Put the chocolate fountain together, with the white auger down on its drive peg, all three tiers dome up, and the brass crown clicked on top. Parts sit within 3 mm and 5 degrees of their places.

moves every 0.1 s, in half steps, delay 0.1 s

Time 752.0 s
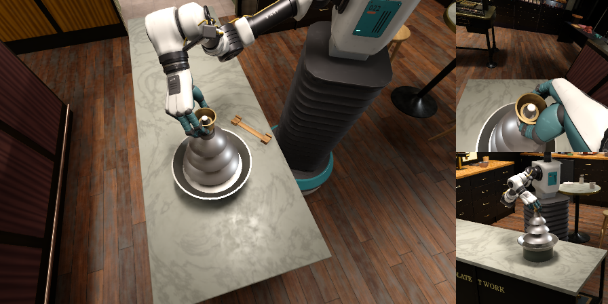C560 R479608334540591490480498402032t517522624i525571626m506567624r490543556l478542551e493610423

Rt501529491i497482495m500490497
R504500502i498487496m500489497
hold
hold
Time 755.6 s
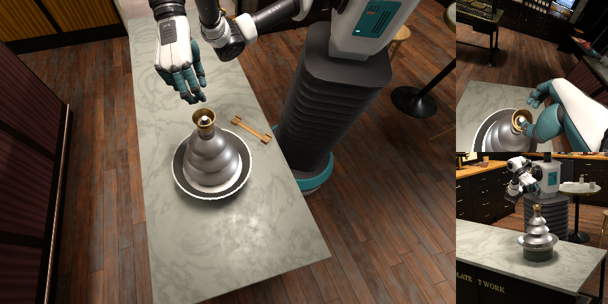C560 R479581338529595490489493401028t516526623i524570625m506570624r490540565l479539559e494598410

R504468502i500502500e503472501
R504450502e504454499
R504440502e505444497
R504440502e507444496
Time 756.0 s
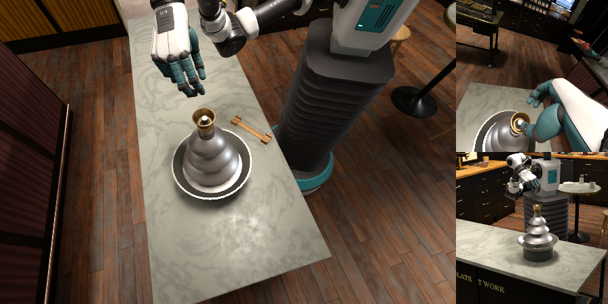C560 R479574338529595490489493401035t515522625i523572625m506572625r490540566l478539560e495594409

R503448501e506448498
R503452501e503452501
R503456501e502454503
R503464501e501460509
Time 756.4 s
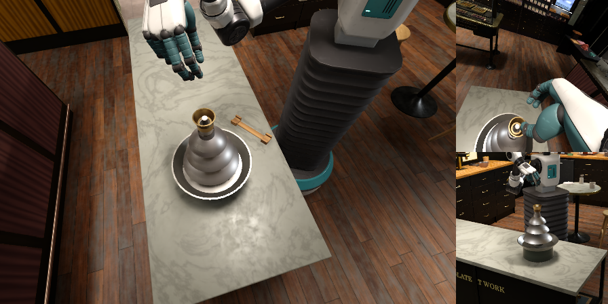C560 R479564338529595490489493401035t515522625i524572625m506572625r490540566l478539560e496583408

Re499476513
hold
hold
hold
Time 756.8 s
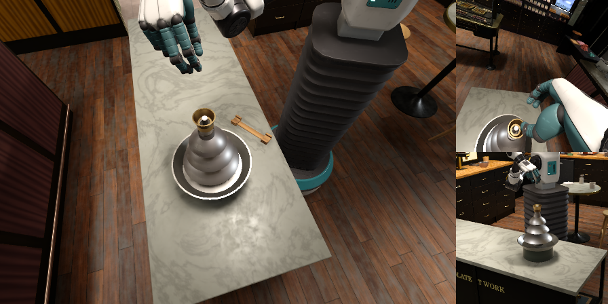C560 R479561338529595490489493401035t515522625i524572625m506572625r490540566l478539560e496578409

hold
hold
hold
B500500501
hold
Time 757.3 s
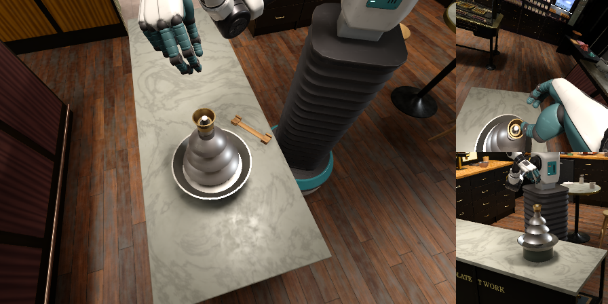C560 R479561338529595490489493401035t515522625i524572625m506572625r490540566l478539560e496578409

hold
hold
R503516498502496506500
R506540494502492511500
R506572487505488518500
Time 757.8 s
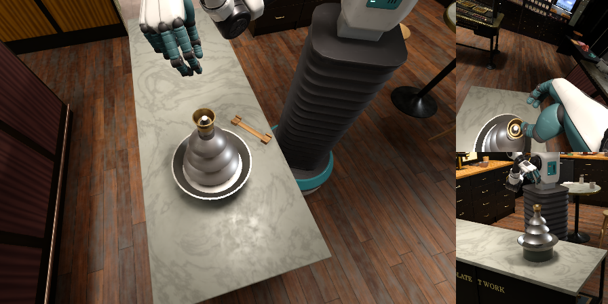C560 R479563338527596491491493401035t515522625i524572625m506572625r490540566l478539560e496579409

R504590485506484523500
R506600487507482524500
R505596489508484523500
R504578495507488517500
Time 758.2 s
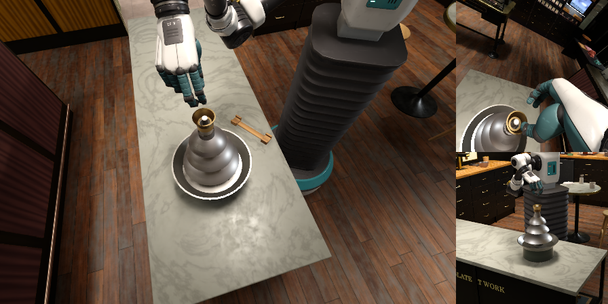C560 R479582335513599497502497400035t515522625i524572625m506572625r490540566l478539560e499588411

R504554499504492509500
R504526502
hold
hold
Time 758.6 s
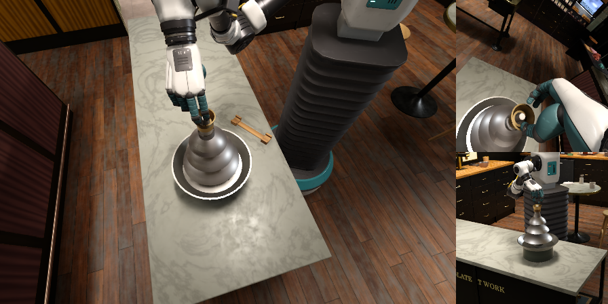C560 R479592334507600500507500400035t515522625i524572625m506572625r490540566l478539560e501594413

hold
R503496501501500502500
hold
R503506501
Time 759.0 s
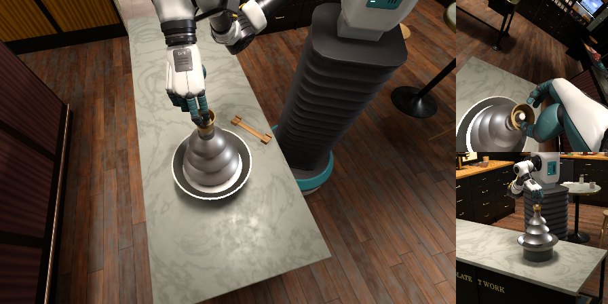C560 R479592334507600501507500400035t515522625i524572625m506572625r490540566l478539560e501594412

R501516502
R502522503
R502522503
R504520502
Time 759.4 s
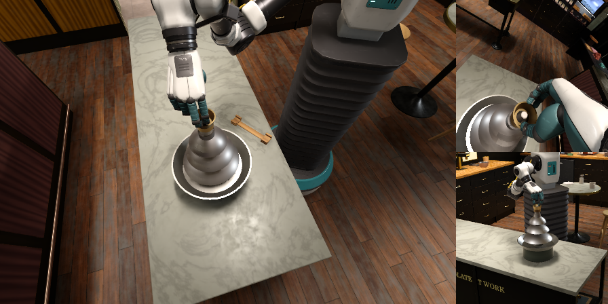C560 R479596334507600500507500400035t515522625i524572625m506572625r490540566l478539560e501596414

R504518502
R503526501
R501532502m501500501
R500540500
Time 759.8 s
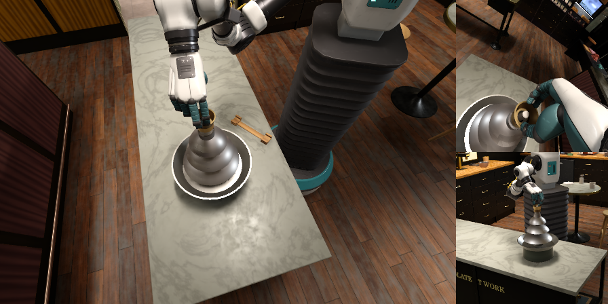C560 R479597335506600499507499400036t515522624i524572625m506572624r490540566l478539560e501597415

R500544500i500501501
R502546499
Rt500502500i500499500
R501546497505500497500t500506499i500497499m500497500r500500498l500500498
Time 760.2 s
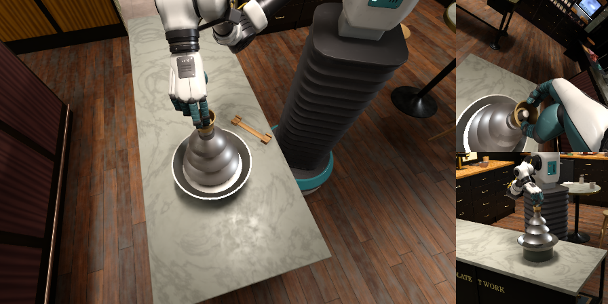C560 R479597335505600499507498400035t515523624i524572625m506574624r490540566l478539560e501597415

Rt501510498i500495499m500495499r500500497l501500497
Rt501512498i499494499m500494499r500500497
R502544499t501517497i499492499m499492499r500500497l501501497
R502538496t501514498i499493499m500496500l500500499
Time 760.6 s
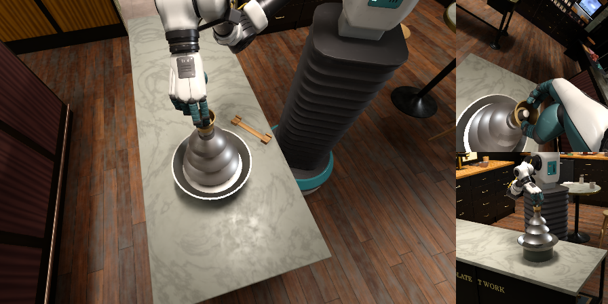C560 R479597335505600499506499400032t515524623i524573625m506569624r490540563l479539557e501597415

R502526496t500506500i500496500m500502501r500500501l500500501
R503512493t500497501i500500501m500507502l500499503
R504498495t500494501i500502500m500508501r500500502
R503486498t499494501m500505501r500500502l500500502
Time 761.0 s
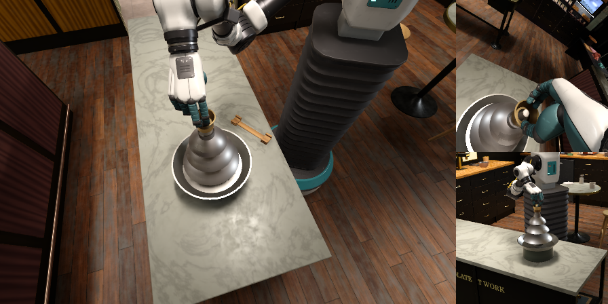C560 R479597335507600501506500400034t515523624i524572625m506571624r490540564l479539558e501596414

R504476499t499494501i500504500m500505501r500500502
R506472501t500488500i500511500m500514501
Rt500488500i500511500
Rt500491500
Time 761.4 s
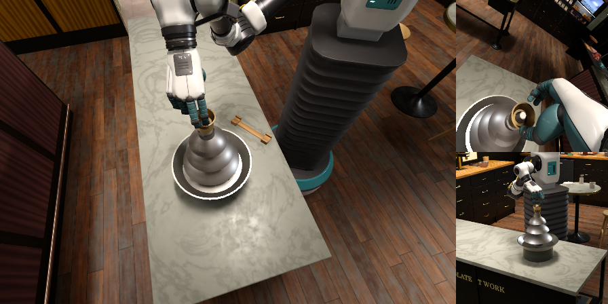C560 R479593334506600501507500400053t515513625i524581625m506581626r490540565l479539559e501595413

Rr500500501
Rt500499500
hold
hold
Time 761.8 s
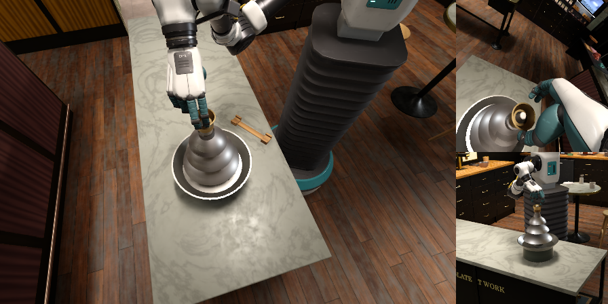C560 R479593334506600501507500400064t515507624i524586625m506586625r490540566l479539559e501595413

hold
R504510502
R504524502
R501536502
R501536502t500505500i500494500m500495500
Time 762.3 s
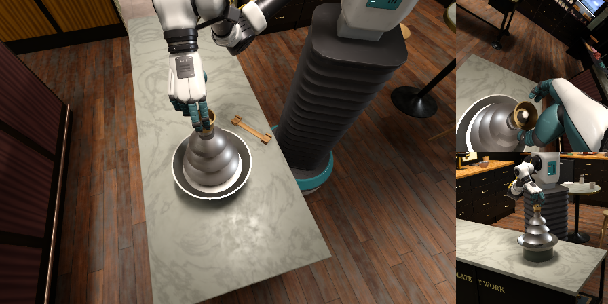C560 R479597334506600501507500400064t515507624i524586625m506586625r490540566l479539559e501596414

R503534501499500498500
R504528502t500505500i500495500m500495500
R504518502t500504500i500495500m500495500
Rt500504500i500495500m500495500
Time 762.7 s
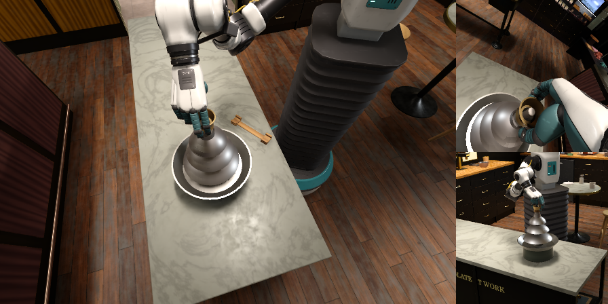C560 R479604335507600501507500400052t515513624i524579625m506580626r490540566l479539559e501599418

Rt500504500i500495500m500495500
Rt500504500i500495500m500495500
Rt500504500i500496500m500495500
Rt500504500i500501500m500495500
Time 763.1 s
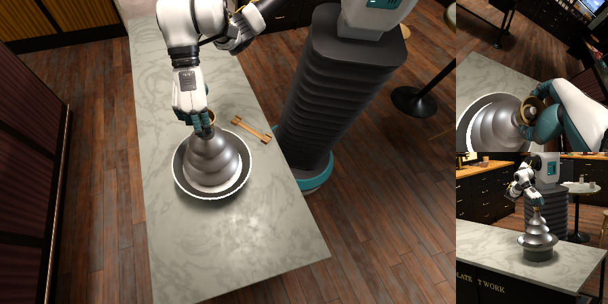C560 R479604334507600500507500400042t515517625i524574625m506574626r490540566l479539559e501599418

Rt500501500m500499500
Rt501510498i499494499m500495498r500501499l500500499
Rt502521495i499488498m500490496r500500497l500500497
Rt502528493i499485497m500485495l501500497
Rt501519496i499490498m500489497r500500497
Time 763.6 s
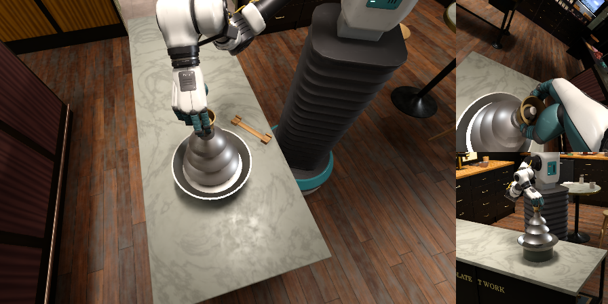C560 R479604334507600500507500400038t515520624i524573625m506573625r490540564l478539557e501599418

Rt501517496m500490497r500500497l501501498
Rr500500497l500500498
Rr500500497l500500498
Rr500500497l500500498
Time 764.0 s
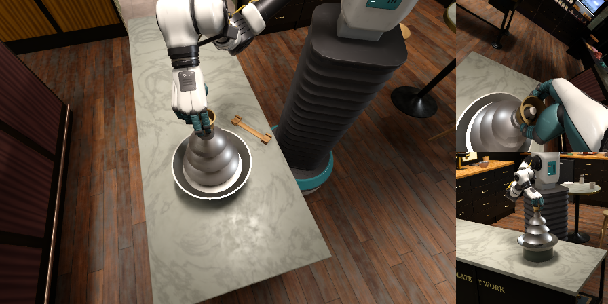C560 R479604334507600500506500400038t515520624i524573625m506573625r490540561l479540555e501599418

hold
Rr500501498l500501498
R504494502
hold
Rr499501499l500501499
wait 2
R504488502r500501499
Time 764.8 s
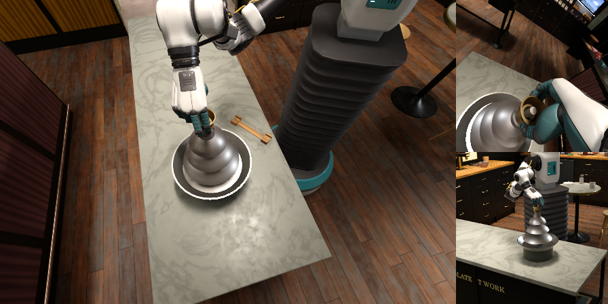C560 R479604334507600500506500400038t515520624i524573625m506573625r490541557l478542551e501599418

R504482502
R504482502t501519496i499490498r500501499
R504482502t502522495i499488498m500488497r500501499
Rt502525493i498487497m499487495
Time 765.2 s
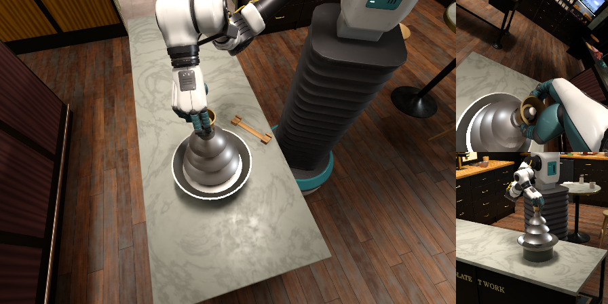C560 R479604334507600501507500400038t515520624i524573625m506573625r490542556l478542551e501599418

Rt502526493i498486497m499486495
hold
hold
R504494502
R504498502t502520496i499489498m500490497
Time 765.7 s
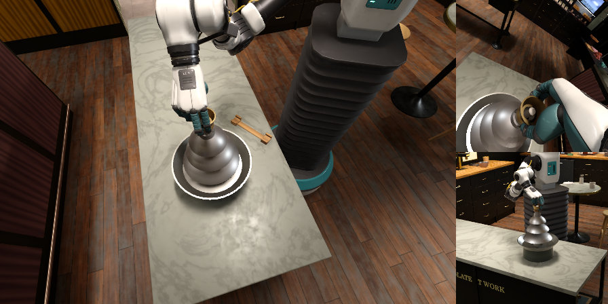C560 R479603334507600500507500400037t515520624i524573625m506572625r490543556l478542551e501599418

R504502502t501507499i500496499m500496499
R504500502t500499500i500501500m500501500
R504500502t500497500i500503500m500503500
Rt500496500i500505500m500505500
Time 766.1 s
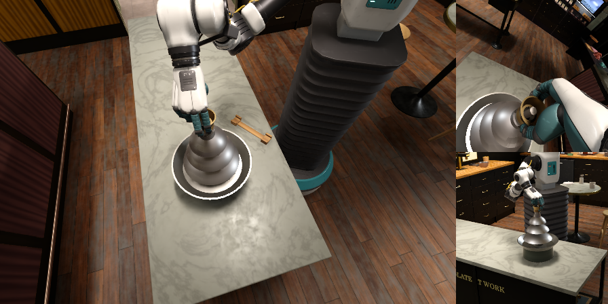C560 R479604335507600500507499400041t515518624i524574625m506574626r490543556l478542551e501599419

Rt500492500i500509500m500510500r500500503l501498502
Ri500506500m500507500r500499504l500498505
Rt500496500m501504500r500498507l500499504
Rr500499504l500499502
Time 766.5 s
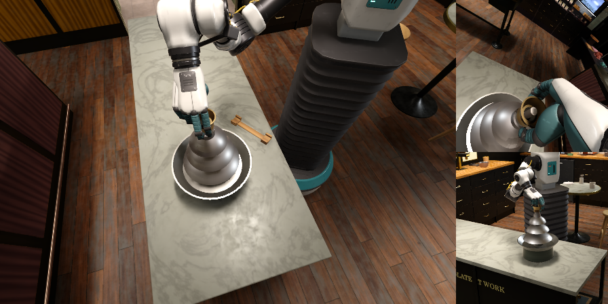C560 R479604334507600500507500400056t515511624i524582625m506582625r490542559l478540554e501600418

Rt500501500r500501503l500500502
Rr500500502
R502494503t500495500i500506500m500506500r500500502l501500502
R501478502t500493500i500507500m500507500
R501458502r500500502l500500502
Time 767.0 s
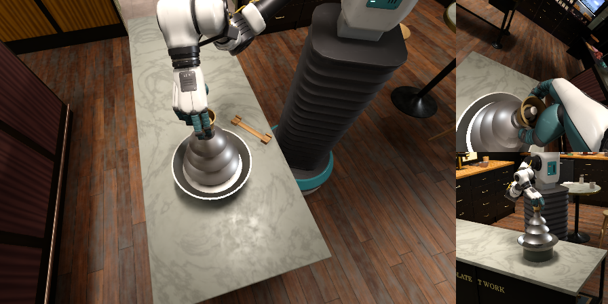C560 R479604335507600501507500400065t514507624i524587626m507587626r490541564l479539558e501599418

R492436503r500499501l500500502
R483426507r500499501
R468420509
R462426511
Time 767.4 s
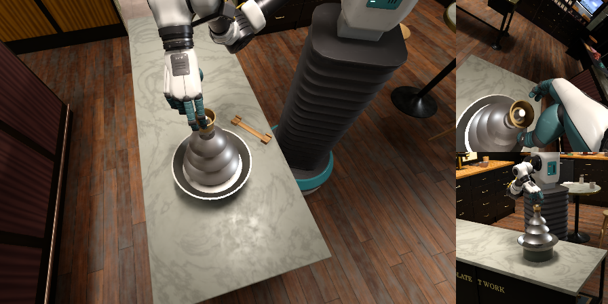C560 R475591335507600500507500400070t515504624i524589625m507589625r490540566l478539559e500592413

R463440510
R474456508
R489474505
hold
